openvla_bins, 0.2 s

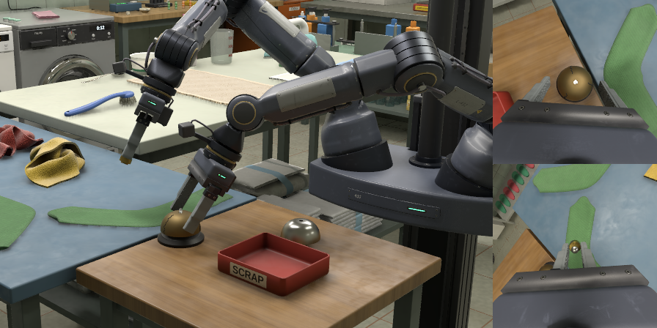R -233 -23 1555, -42 91 -1, -14 -6 99, 23. L -116 96 1461, -52 85 10, -31 -29 91, 96. Camera 581, 2 -95 -30

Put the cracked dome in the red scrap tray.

128 128 128 128 128 128 28 124 134 129 128 128 128 223
